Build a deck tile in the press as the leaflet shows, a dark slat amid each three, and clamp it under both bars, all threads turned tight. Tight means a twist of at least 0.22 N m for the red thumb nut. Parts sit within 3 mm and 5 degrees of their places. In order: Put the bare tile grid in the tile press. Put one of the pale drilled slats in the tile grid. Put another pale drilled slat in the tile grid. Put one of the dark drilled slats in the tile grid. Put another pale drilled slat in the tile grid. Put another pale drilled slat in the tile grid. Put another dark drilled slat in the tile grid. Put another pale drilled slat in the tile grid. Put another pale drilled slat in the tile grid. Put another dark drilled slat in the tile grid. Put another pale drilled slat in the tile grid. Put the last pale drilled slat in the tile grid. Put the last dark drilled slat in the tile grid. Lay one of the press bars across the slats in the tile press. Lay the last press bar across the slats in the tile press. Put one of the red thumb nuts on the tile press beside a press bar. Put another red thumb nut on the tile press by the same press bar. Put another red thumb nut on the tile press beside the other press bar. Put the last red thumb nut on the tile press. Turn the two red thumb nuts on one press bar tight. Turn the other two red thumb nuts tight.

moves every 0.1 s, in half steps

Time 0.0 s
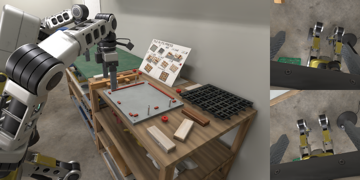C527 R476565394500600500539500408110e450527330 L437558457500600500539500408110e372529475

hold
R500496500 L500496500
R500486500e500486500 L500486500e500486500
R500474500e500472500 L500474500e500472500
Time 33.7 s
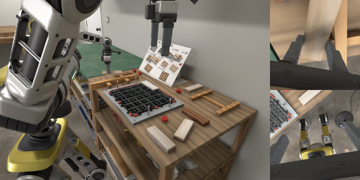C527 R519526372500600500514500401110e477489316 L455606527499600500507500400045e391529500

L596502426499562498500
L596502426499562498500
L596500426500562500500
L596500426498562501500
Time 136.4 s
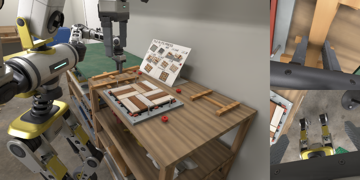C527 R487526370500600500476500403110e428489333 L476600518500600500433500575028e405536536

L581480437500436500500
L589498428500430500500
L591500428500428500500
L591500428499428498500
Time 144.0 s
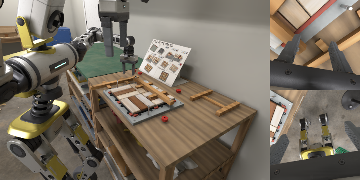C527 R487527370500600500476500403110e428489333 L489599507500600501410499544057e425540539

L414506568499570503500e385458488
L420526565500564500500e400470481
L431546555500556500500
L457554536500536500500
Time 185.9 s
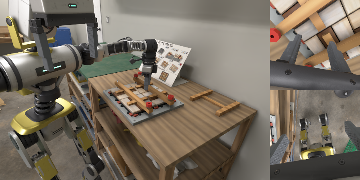C527 R465526340500600500443500418110e397489327 L519593447501600500516500599052e489552508

L494500630500396500500
L494500630501396502500e391452561
L495500631500396500500e395462545
L497500631500398500500
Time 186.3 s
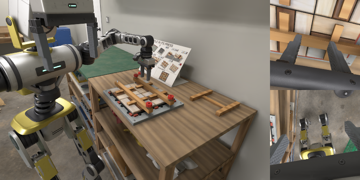C527 R465526340500600500443500418110e396489327 L517593476501600500441501581052e465542522

L494500630500398500500
L494500630501398502500
L494500630501396502500
L497500631502396499500
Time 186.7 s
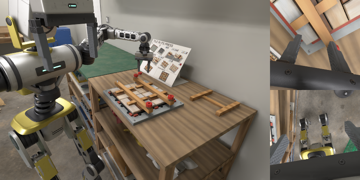C527 R465526340500600500443500418110e396488327 L516593500500600499403500525052e448535525

L497500631502398499500e463488501
L494500630500398500500e479496500
L494500630500398500500e492498500
L494500630501398502500
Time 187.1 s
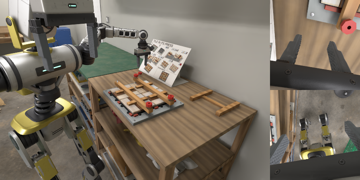C527 R465526340500600500443500418110e396489327 L515593533500600499419500441052e443534525

L495502627501398502500
L497510626503398501500
L498522622502402499500
L497554599502422499500
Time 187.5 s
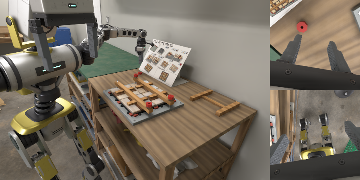C527 R465526340500600500443500418110e396488327 L514595557500600499474499403052e450535525

L499580570502444499500
L502580535500470500500
L504562511500490500500
L503534501
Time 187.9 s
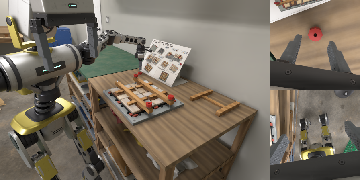C527 R465526340500600500443500418110e396488327 L513611567500600499501499400052e456543525

hold
hold
hold
L501510497503508501492
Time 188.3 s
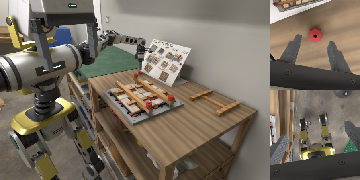C527 R465526340500600500443500418110e396488327 L514612567500600500500500400047e457543525

L501522497503516501500
L499534498500520500500
L499540498500520500500
L499538498500514500500
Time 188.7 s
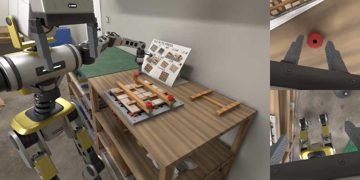C527 R465526340500600500443500418110e396488327 L513620566500600500486500401044e457546525

L502532499
L500518500
L500506500
hold
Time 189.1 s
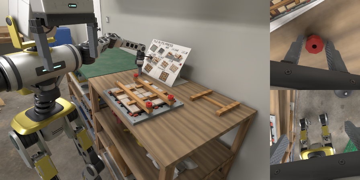C527 R465526340500600500443500418110e396488327 L514623566500600500485500401044e458548524

L500500500500500500478
hold
hold
hold
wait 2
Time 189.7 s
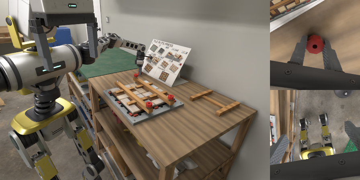C527 R465526340500600500443500418110e396488327 L514623566500600500485500401031e458548524

L500472500
L500440500
L499410496500498500500
L498394486
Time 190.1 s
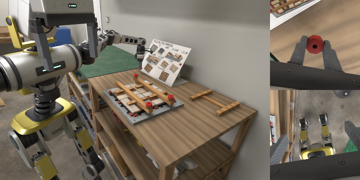C527 R465526340500600500443500418110e396488327 L514609566500600500486501401031e456543525

L497398457500492500500
L496416426500486500500
L494448399500482500500
L492478381498480501500
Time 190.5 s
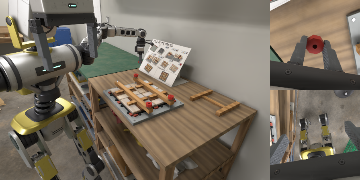C527 R465526340500600500443500418110e396488327 L513593548500600502496502400031e446533525

L494496372498478501500
L493502370498478501500
L491502371498478501500
L492502373496478501500
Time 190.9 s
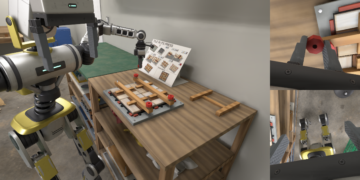C527 R465526340500600500443500418110e396488327 L511593521500600502513502401031e440528523

L494504372496478499500
L493504370497478499500
L491502371498478501500
L491502371498478501500
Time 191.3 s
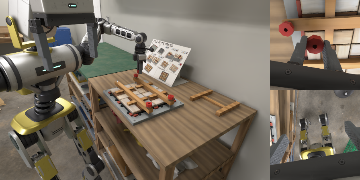C527 R465526340500600500443500418110e396488327 L510593493500600501529501404031e444525522

L491502371498478501500
L492502373498478501500
L494502372498476501500
L494502372498478501500
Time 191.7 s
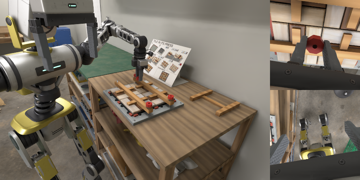C527 R465526340500600500443500418110e396488327 L508593466500600502544502410031e459528520

L494502378498478501500
L493502383497480499500
L492502394497480499500
L493502404498482501500e602634424
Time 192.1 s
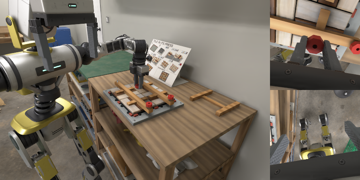C527 R465526340500600500443500418110e396488327 L506594442500600500557500418031e484549512

L496502407500482500500e591604403
L494500393500482500500e585562388
L492500379500480500500e578522380
L492500373500478500500e566496383
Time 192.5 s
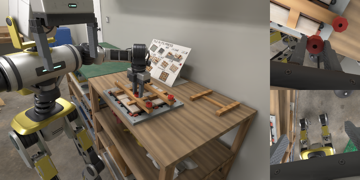C527 R465526340500600500443500418110e396489327 L505594421499600501567501426031e503564488

L492502375500478500500e552476385
L492508381498480501500e538464392
L491516392497482499500e525462406
L495528422497486499500e513478435
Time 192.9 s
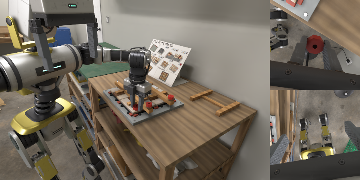C527 R465527340500600500443500418110e396489327 L504596393500600502578501438031e512557464

L497534455498492501500e504500467
L498526482e500508487
Le499504498
L500502500498500501500
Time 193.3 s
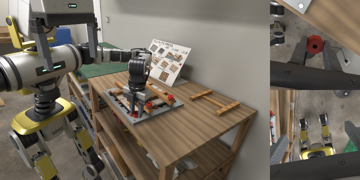C527 R465526340500600500443500418110e396488327 L504600390500600501580501439031e513557459

hold
hold
B500500505
B500500513
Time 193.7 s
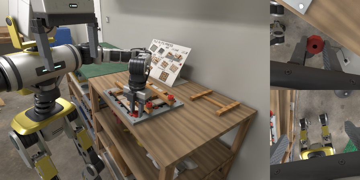C527 R466526341500600500444500417110e397489327 L504600391500600501580500440031e513558460

B500500523
R501500502 B500500532
B500500541
R501500502 L501500502 B500500548
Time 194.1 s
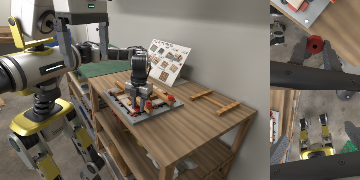C527 R473526349500600500453500412110e405489327 L506600402500600501586500449031e508558471

B500500556
B500500562
B500500568
R501500502 B500500573
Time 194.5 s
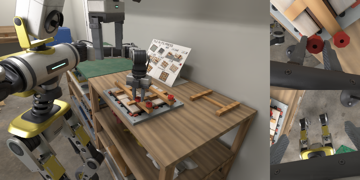C527 R485526365500600500471500404110e421488331 L506600424500600500594500467031e495558491

B500500576
L499500503 B500500579
B500500580
B500500581
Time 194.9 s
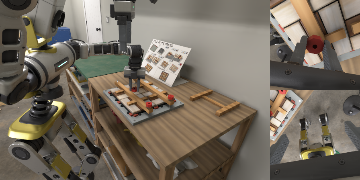C527 R494526388500600500495500400110e440488339 L500600450500600500600500490031e474558512

B500500580
B500500578
B500500575
B500500571
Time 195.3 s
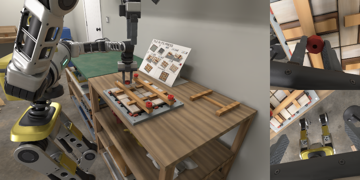C527 R497526408500600500515500401110e457488351 L491600471500600500599500511031e449558528

B500500566
B500500560
L501500497 B500500554
B500500546
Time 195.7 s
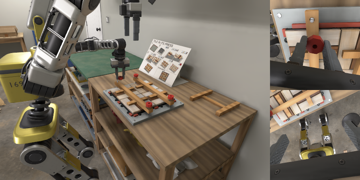C527 R497526427500600500534500406110e468488364 L479600487500600500596500530031e427558535

R501500497 B500500538
B500500529
B500500520
B500500510
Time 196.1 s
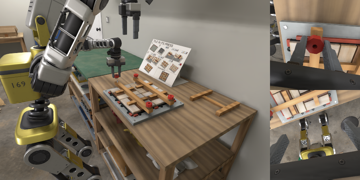C527 R495526437500600500543500410110e472489370 L471600494500600500592500539031e415558537

L502500499
R501500497
hold
R500500500
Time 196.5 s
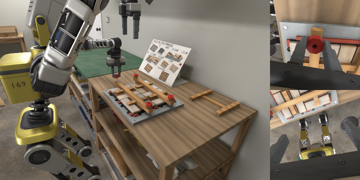C527 R495526437500600500543500410110e472489370 L471600494499600500592500539031e415558537

hold
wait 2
L505506496500502500500
L508512493
L505510494499502498500
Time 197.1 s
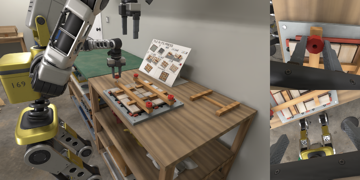C527 R495526437500600500543500410110e472489370 L472602494499600500593501538031e416558537

hold
L500500500
hold
hold
hold
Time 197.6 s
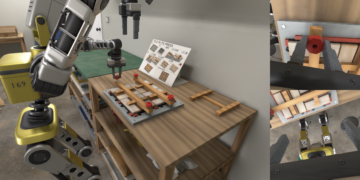C527 R495526437500600500543500410110e472489370 L472602493500600500593500537031e416559537

L503506501
L503512501501500502500
L503514501
L500512500
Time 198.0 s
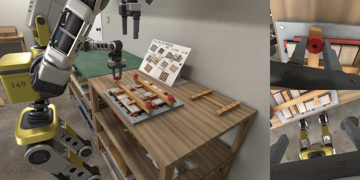C527 R495526437500600500543500410110e472489370 L473605494499600500593501537031e416559537

L500512500
L500512500
hold
L500502500
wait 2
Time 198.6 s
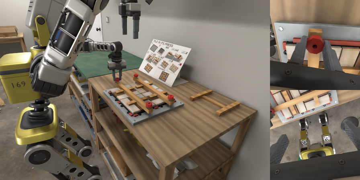C527 R495526437500600500543500410110e472489370 L473606494499600500593500537031e416560537

L500502500500548500500
L502502499500598500500
L502502499500618500500
L502502499500620500500e499490503
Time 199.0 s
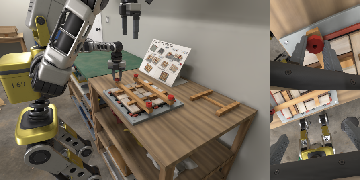C527 R495526437500600500543500410110e472489370 L473606494500600500598501481031e416560537

L502502499500620500500
L502502499498620501500
L502502499498620501500
L501502497500618500500
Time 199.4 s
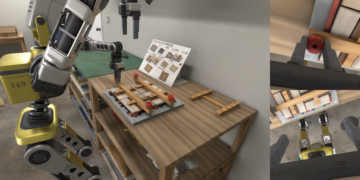C527 R495526437500600500543500410110e472489370 L473606494500600500546501411031e416559537

L501502497500618500500
L499502498498620501500e500494500
L499502498498620501500
L499502498501620502500
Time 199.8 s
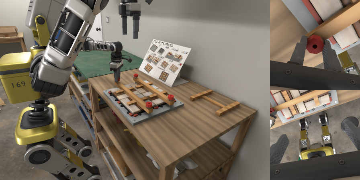C527 R495526437500600500543500410110e472488370 L473606493500600500460500408031e416558537

L499502498501618502500
L499502498499618503500
L499502498501620502500e499492503
L499502498501620502500
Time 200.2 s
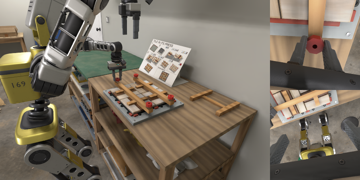C527 R495526437500600500543500410110e472489370 L473606493500600500404500474031e416558537

L500502500501618502500
L500502500501618502500
L500502500501620502500
L500502500501620502500e502496499
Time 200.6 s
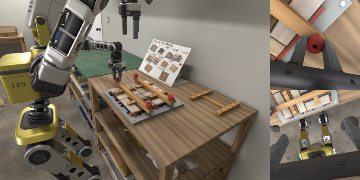C527 R495526437500600500543500410110e472489370 L473606493500600500419500559031e416558537

L500502500501618502500
L500502500500618500500
L500502500500620500500
L500502500500612500515e502492499
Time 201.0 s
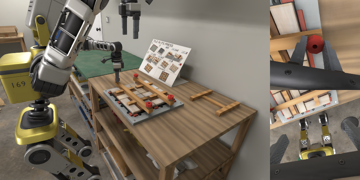C527 R495526437500600500543500410110e472488370 L473606494500600500495500600031e415557537

L500500500500570500500
hold
hold
L500498500500500500500
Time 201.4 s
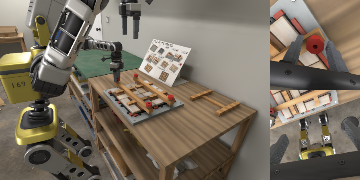C527 R495526437500600500543500410110e472489370 L473606493500600500526500597046e415556537

hold
hold
hold
R501514497500498500460 L501500502502472499505
R503530497500498500460 L500500500502442499500
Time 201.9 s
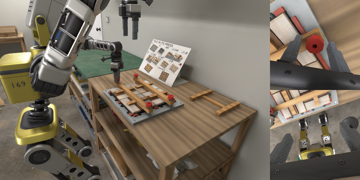C527 R495528437500600500543500410092e473489370 L473606494500600500518500598051e416556537

R505536496500498500460 L500500500500420500500
R507538496500498500480 L500500500500404500500
R507546496500496500500 L500500500500394500500
R508556493500494500500 L500500500500392500500e500498500
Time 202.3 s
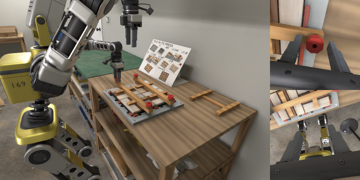C527 R497538436500600500546500411050e476491367 L473606494500600500443500582051e416557537

R508562493500494500500 L500502500500390500500
R508562493500496500500e529524485 L500500500500390500500
R508562493500496500500 L500500500500390500500
R510562493500494500500 L502500499500390500500
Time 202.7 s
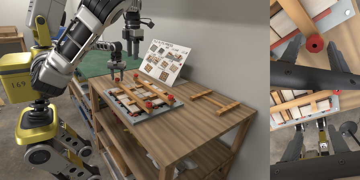C527 R499552434500600500549500413050e481496364 L473606494500600500401500513051e416557537

R508564493500494500500 L500500500500390500500
R510564493500494500500 L500500500500390500500e500498500
R512564490500494500500 L500500500500390500500
R512562490500492500500e515518495 L500500500500390500500
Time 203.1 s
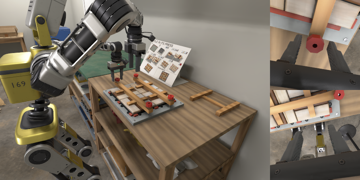C527 R501564432500600500553500415050e486500362 L473606494500600500417500444051e416558537

R514562490500492500500e515518495 L500502500500390500500
R514562490500492500500e518522497 L500500500500390500500
R517562486500490500500e523530493 L500500500500392500500
R521560485500488500500e531542486 L500500500500392500500
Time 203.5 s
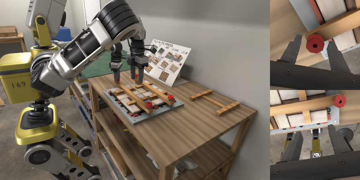C527 R504580430500600500559500419050e490505361 L473606494500600500495500400051e416559537

R521560485500488500500e529542487 L500500500500390500500
R521558485500486500500e523538487 L502500499500390500500
R526552482500484500500e524544482 L500500500500390500500
R530544476500482500500e521546475 L500500500500390500500
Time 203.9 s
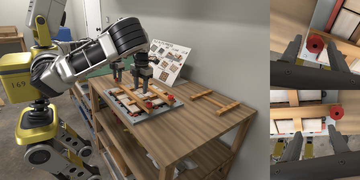C527 R510592426500600500568500427050e496515358 L473606494500600500570500428051e416559537

R532542475500480500500e518542476 L500500500500390500500
R532540475500482500500e516544476 L500500500500390500500
R529526478500484500500e511534480 L500500500500394500500
R526512482500486500500 L499500498500400500500
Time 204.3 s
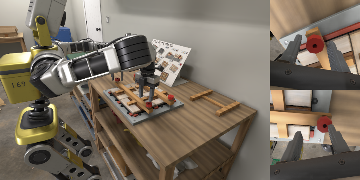C527 R516599421500600500577500436050e500524354 L473606494500600500600500501051e416560537

R522506483499486498500 L500500500500416500500
R520506483500488500500 L500500500500438500500e502496499
R514502490500492500500 L500500500500466500500
R505500496 L500500500500488500500
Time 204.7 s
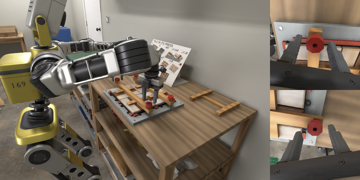C527 R520600418500600500582500442050e500526351 L473606493500600500592500538051e416560537

hold
hold
R501510502500500500492 L500500500500500500491
R501520502
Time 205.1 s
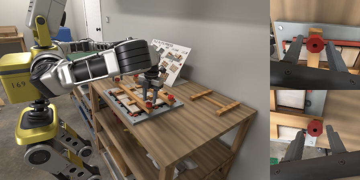C527 R520600418500600500582500442043e500526351 L473606493500600500592500539045e416560537

R500526500
R498526501
R498522501e506524494
R500516500e506524494
